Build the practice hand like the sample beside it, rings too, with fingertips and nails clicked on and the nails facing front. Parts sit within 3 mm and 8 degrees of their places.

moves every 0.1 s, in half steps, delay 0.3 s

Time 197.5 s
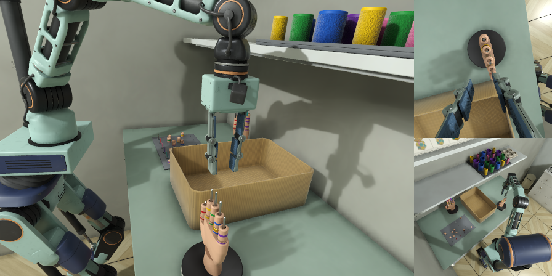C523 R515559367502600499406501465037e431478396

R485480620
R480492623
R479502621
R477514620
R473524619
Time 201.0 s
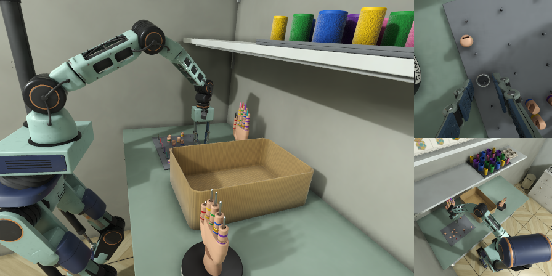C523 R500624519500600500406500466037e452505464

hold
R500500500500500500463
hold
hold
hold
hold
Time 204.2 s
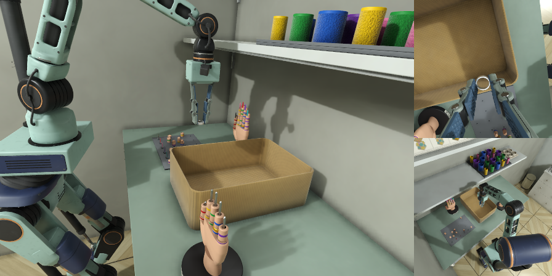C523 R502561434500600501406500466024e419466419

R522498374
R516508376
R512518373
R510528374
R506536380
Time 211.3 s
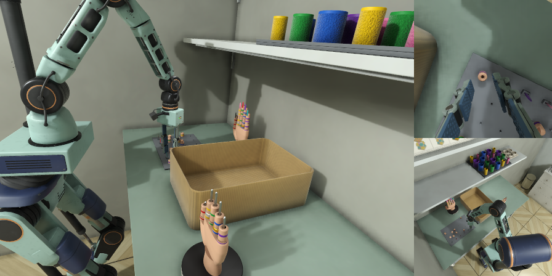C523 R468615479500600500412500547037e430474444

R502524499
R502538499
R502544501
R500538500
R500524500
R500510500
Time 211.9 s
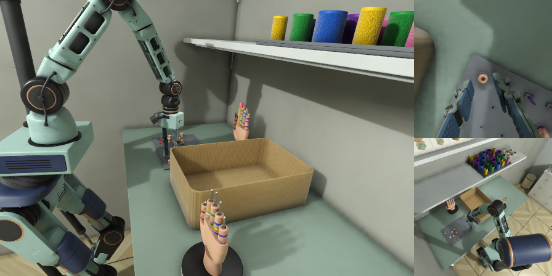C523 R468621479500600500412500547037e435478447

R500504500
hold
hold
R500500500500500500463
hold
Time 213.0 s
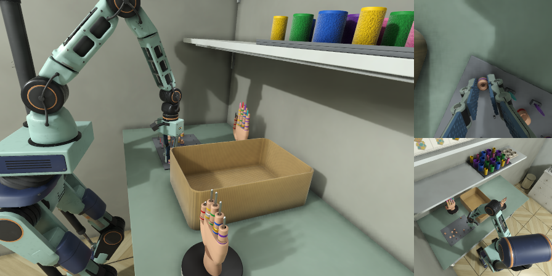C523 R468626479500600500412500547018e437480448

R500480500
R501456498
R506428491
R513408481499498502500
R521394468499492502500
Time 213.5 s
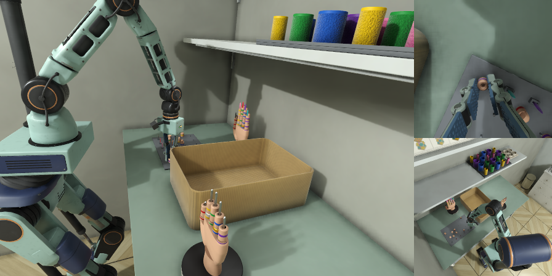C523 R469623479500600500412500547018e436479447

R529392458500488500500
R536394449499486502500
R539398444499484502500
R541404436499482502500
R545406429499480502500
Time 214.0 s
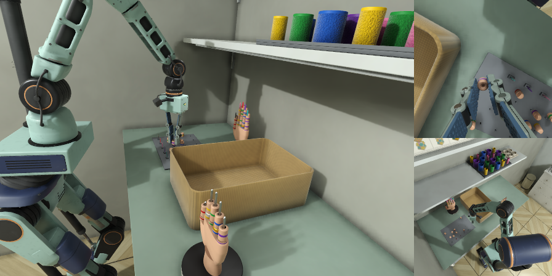C523 R475593470500600500408500540018e419466433

R551412424500480500500
R551418422500482500500
R553422415500482500500
R554432411498480501500
R556440405498480501500
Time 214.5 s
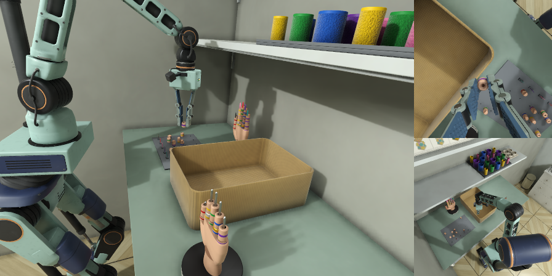C523 R488568450500600501403500523018e411462426

R557448401500482500500
R556460395500482500500
R555472392500482500500
R553484390498482499500
R549496384498480499500
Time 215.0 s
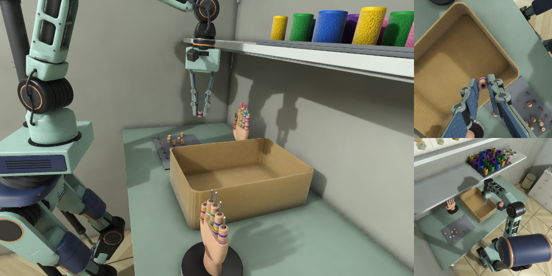C523 R503552424500600501400499505018e417465419

R543510383500480500500
R538522386501482498500
R530532386499482498500e533536445
R522540384499482498500
R515546386499482498500
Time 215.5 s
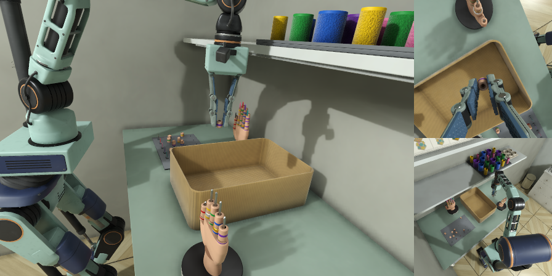C523 R515552396499600501401499488018e427472409

R506546388498482499500
R499544386498484499500
R494544387500486500500
R489540398500492500500
R489538415498496499500
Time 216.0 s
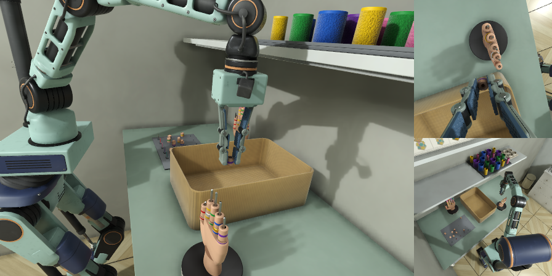C523 R519563364499600501404500471018e436483394

R493534449
R496532476
R500520494
hold
R500500500
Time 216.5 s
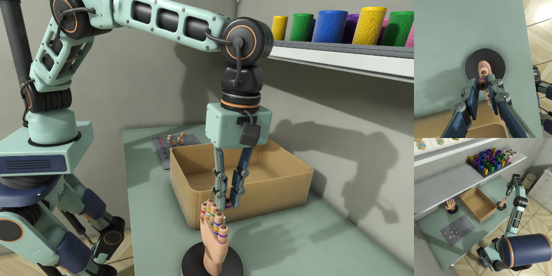C523 R517574342500600500406500466018e439494382

hold
R500502500
R498510501501500498500
R495520503501500496500
R498526501
R500530500
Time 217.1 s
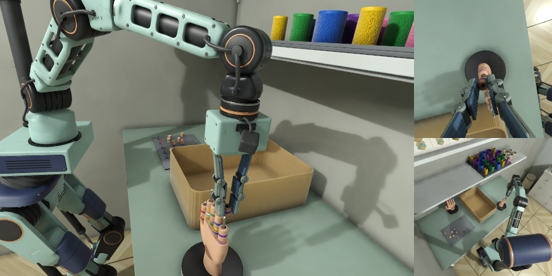C523 R517576342500600500406500466018e439494381

R500532500
R500528500
R500514500
hold
R500500500
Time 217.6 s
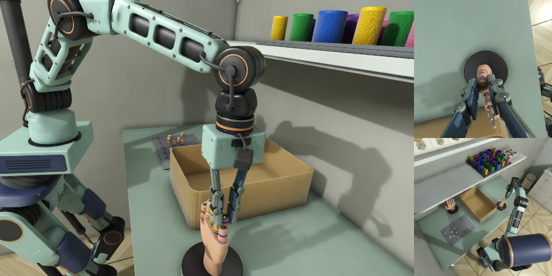C523 R516583342501600500406501466018e439495380

hold
R500500500500500500514
hold
hold
hold
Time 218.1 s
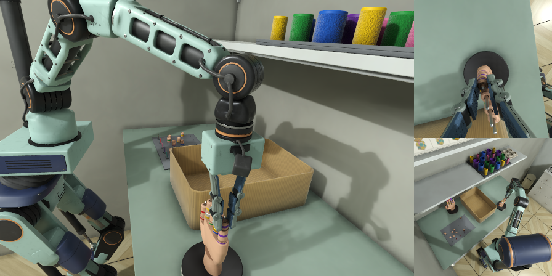C523 R516585342501600500406501466021e439495380

hold
hold
R500482500
R501466502
R500456515
R500452531
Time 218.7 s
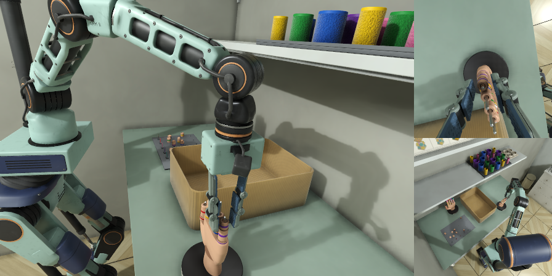C523 R516583342501600500406501466032e438494380

R500438556
R499424574
R499418584
R498416588
R497416592
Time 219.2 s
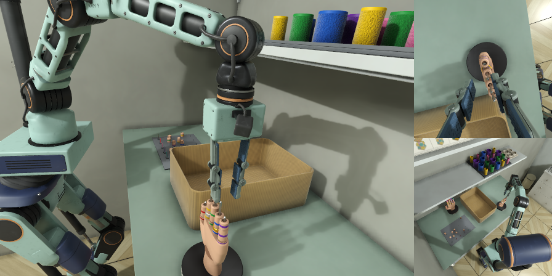C523 R516567353502600500406502466032e435486387

R496418594
R494420596
R494424596
R491426599
R488432602
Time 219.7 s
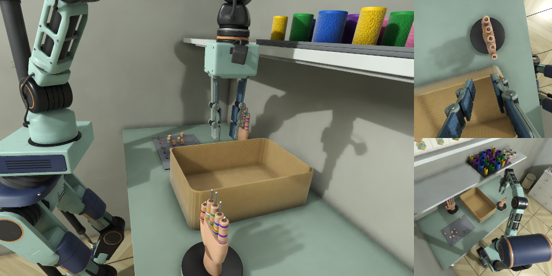C523 R515545379502600500406502466032e429475401

R484440608
R482448611
R475460611
R470472614
R467488618
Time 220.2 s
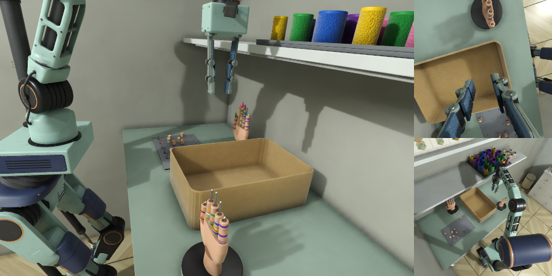C523 R512528405501600500406501466032e424470410

R465504617
R462518616
R458530613
R457540609
R458548605
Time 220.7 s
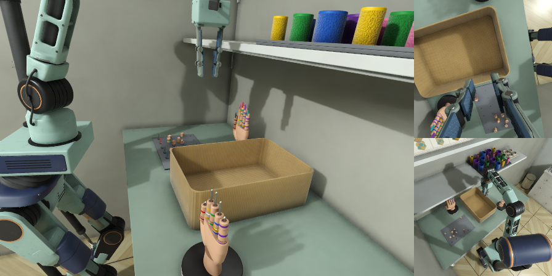C523 R502525440501600500406501466032e415464422

R459554603
R457558601
R458564599
R458566597
R461568593
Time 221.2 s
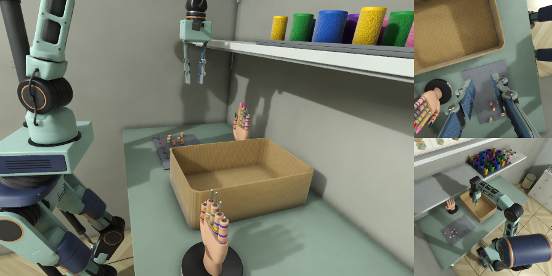C523 R490539469501600500406501466032e411462429

R461568593
R461572593
R462576591
R462574589
R463576587
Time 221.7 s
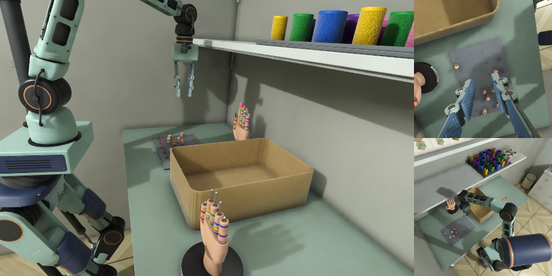C523 R479556493500600500406500466032e414464435

R462580589
R465580588
R466582584
R466586582e537550563
R469588581
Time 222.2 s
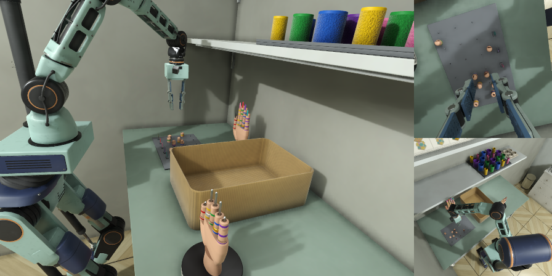C523 R468580520500600500406500466032e427473451

R470590577
R475588566
R481582551
R490564530
R496544514
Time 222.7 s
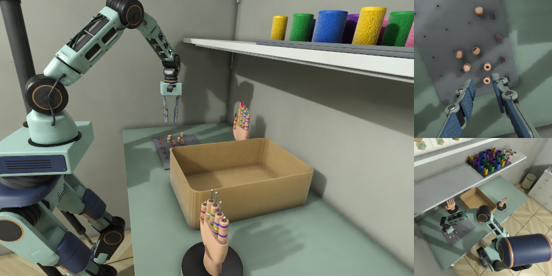C523 R459604541500600500406500466032e435489469

R501520504
R499506502500498500500
R500500500
hold
R500500500
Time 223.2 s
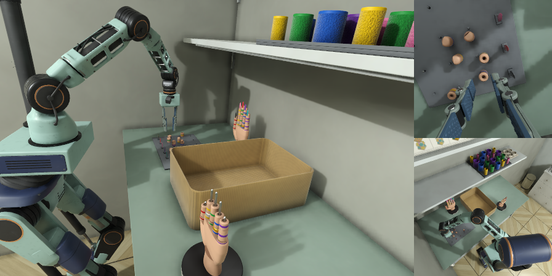C523 R457615545500600500406500466032e436495475

R501510498
R499524498
R501536498
R500542500
R502534501
R500524500
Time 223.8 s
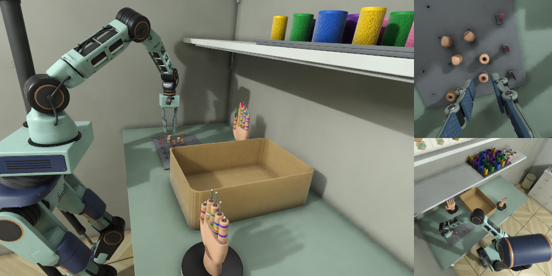C523 R457618545500600500406500466032e437497477

hold
R498504499
hold
R500500500
R500500500500500500468
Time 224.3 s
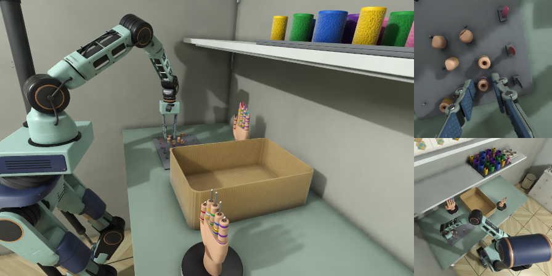C523 R457625545500600500406500466032e438500479

R500500500
hold
hold
hold
hold
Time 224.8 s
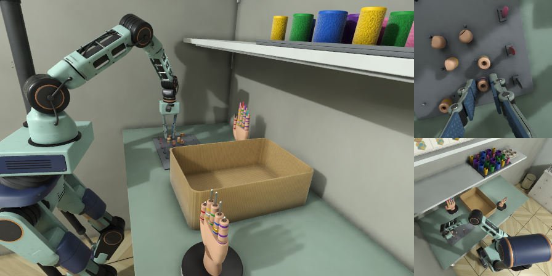C523 R457625545500600500406500466019e438500479

hold
hold
R500482500
R502462494
R509446471
R520436447
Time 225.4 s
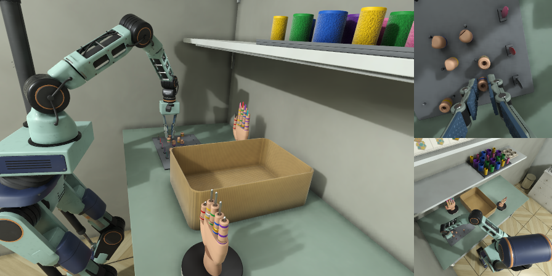C523 R457625545500600500406500466018e438499478

R528432423
R530434407
R533438397
R536444394
R536448392
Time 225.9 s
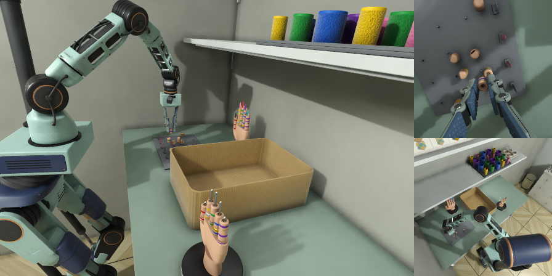C523 R462608532500600501406501466018e435485462

R534452391
R535454389
R535456389
R535458389
R533460389
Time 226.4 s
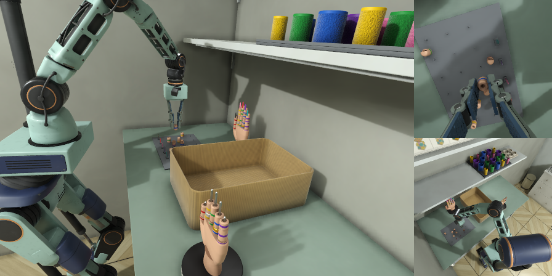C523 R471595505500600501406501465018e430474445

R534464387
R535466387
R534466385499502502500
R534466387
R534470385
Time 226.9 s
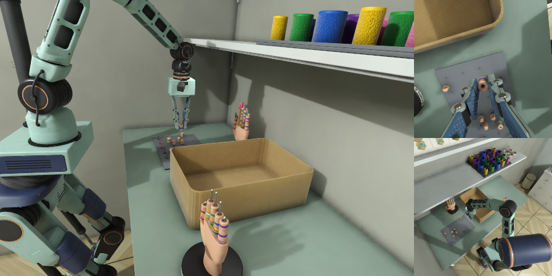C523 R481583471501600501406501465018e419466427

R535472383
R532474384
R533474382
R533476382
R531480382
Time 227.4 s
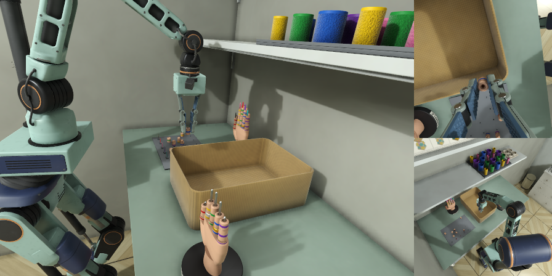C523 R490575443500600501406500466018e415464420

R531480382e515514456
R531482382498500499500
R531484382
R531488382
R531490382
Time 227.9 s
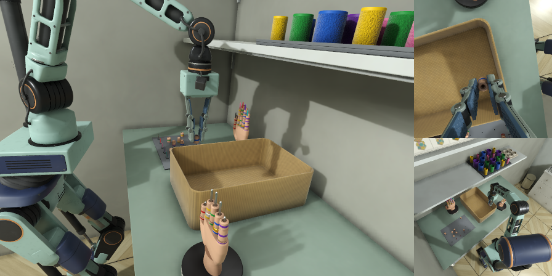C523 R499568410500600501406500466018e417466410

R531492380
R530496378
R529502381
R527510389498500499500
R523516405
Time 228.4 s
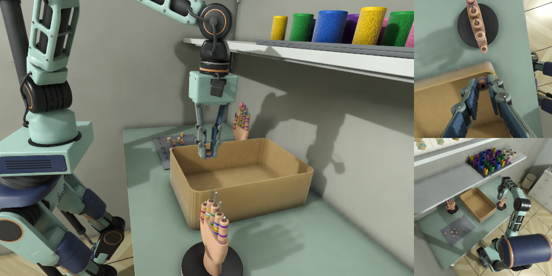C523 R508565374500600501406500466018e427476394

R515522434
R510524463
R504516485
hold
hold
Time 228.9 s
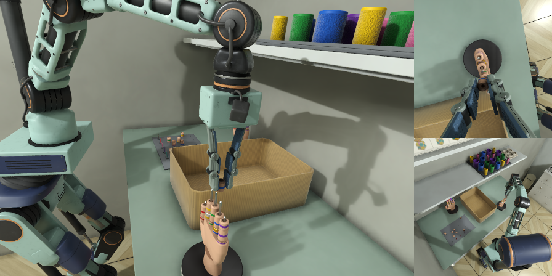C523 R514568350500600501406500466018e434487384

hold
hold
hold
R499510502502500499500
R499522504
R499532502501500498500
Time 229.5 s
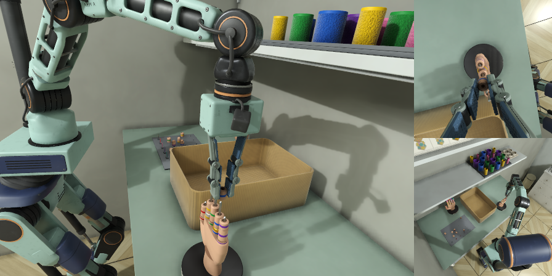C523 R514570348500600500406500466018e435488384

R501536502
R502536501
R502530501
R502518501
hold
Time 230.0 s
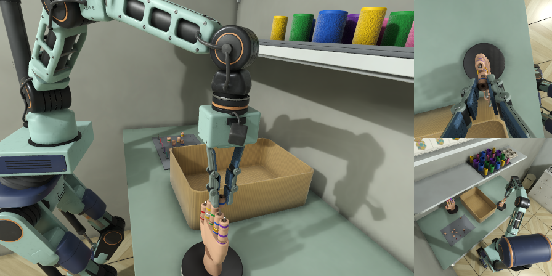C523 R514577348501600500406501466018e435489382

hold
R500500500500500500514
hold
hold
R500500500
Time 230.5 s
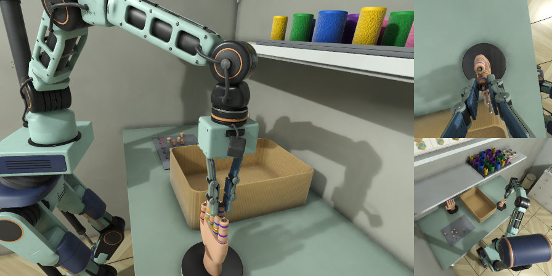C523 R514580348501600500406501466018e435490382

hold
hold
R500482500
R499466502
R497460512
R493468525
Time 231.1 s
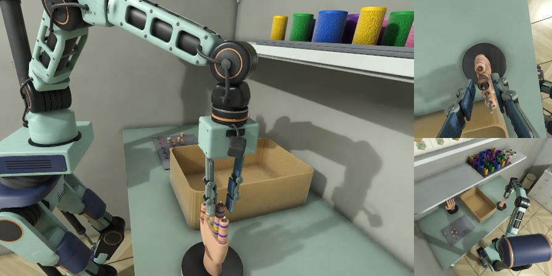C523 R514580348501600500406501466032e435490382

R486474552
R479478581500498500500
R473484603500494500500
R470490614500490500500
R471494619502486501500
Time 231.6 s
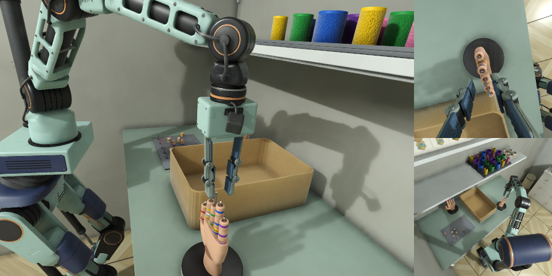C523 R512571357501600501406501466032e430481389

R471498619501484502500
R471504619501482502500
R470506616501482502500
R469508618502482501500
R469512620500482500500
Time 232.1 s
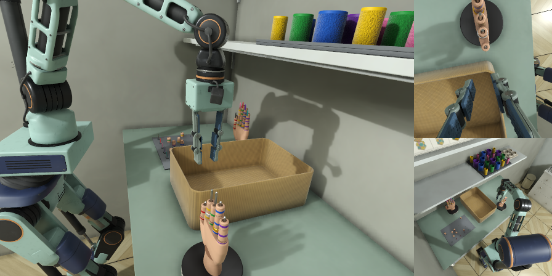C523 R505569385501600500410501456032e422471400

R470514616500484500500
R470516616501484502500
R470518616501482502500
R470522616502482501500
R470524616502482501500
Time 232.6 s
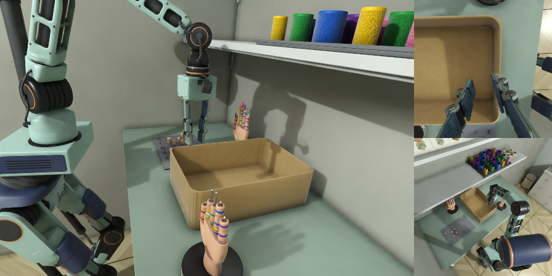C523 R496572418501600500419501442032e416465412

R468526616502482501500
R470528614500484500500
R468530614500484500500
R469532612502482501500
R467534611502482501500
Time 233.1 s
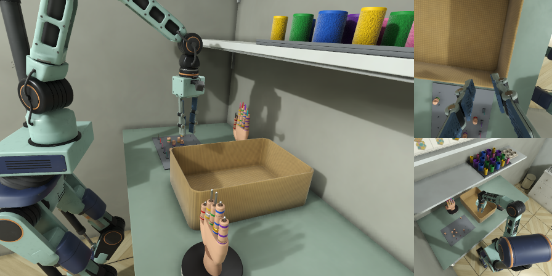C523 R487579453500600500431500428032e418465422

R466536613502482501500
R467538611500482500500
R465540611501484498500
R464542608502484499500
R464544608502482501500
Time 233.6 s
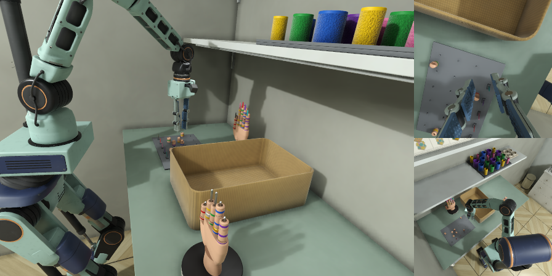C523 R477588484500600500444500417032e428470433

R465548604502482501500
R463550604502484501500
R461550602502488499500
R464552592502494499500
R467550580502496499500
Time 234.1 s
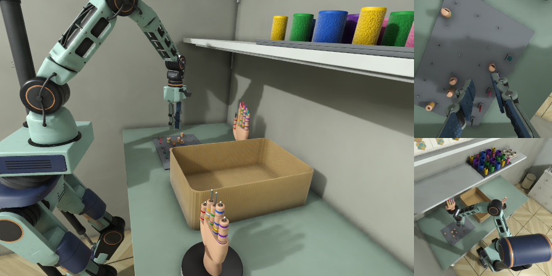C523 R467601514499600500458499409032e437481451

R478540554
R486528531
R495516513
R499504504
R500498500500500500500
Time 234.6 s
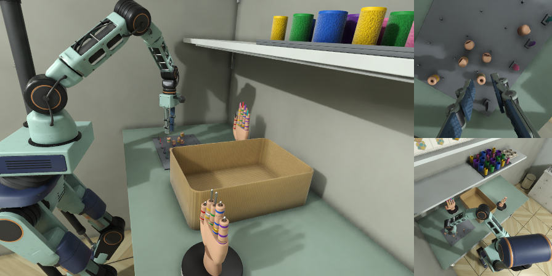C523 R458614535500600500463500407032e440492467

hold
hold
R499512498
R499524498
R499536498
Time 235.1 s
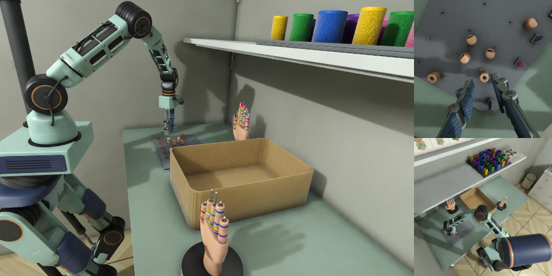C523 R458615536500600500463500407032e440492467

R500538500
R500532500
R500522500
R500512500
hold
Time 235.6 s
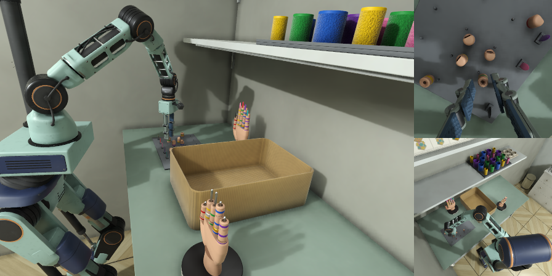C523 R458622536500600500463500407032e442496470

hold
hold
R500500500500500500468
hold
hold
hold
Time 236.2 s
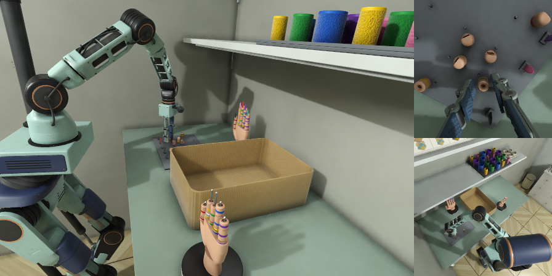C523 R458625536500600500462500407032e442497471

hold
hold
hold
hold
R500482500
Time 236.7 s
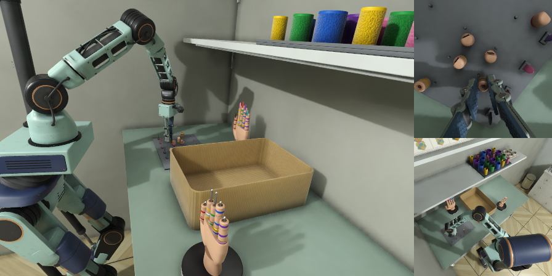C523 R458625536500600500462500407018e442497471

R502464494
R508448475
R518440453
R525434426499504502500
R530432409499508502500
R534436399499514502500
